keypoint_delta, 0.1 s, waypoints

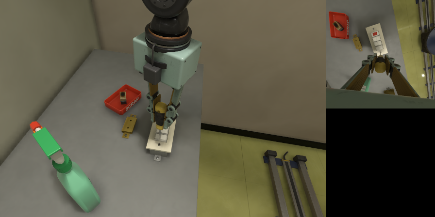R 18 427 357, 0 100 0, 83 0 -56, 31. Base. Camera 631, 4 74 67, 100 -5 0

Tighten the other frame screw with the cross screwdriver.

R503502498536500491460500509 B500499500
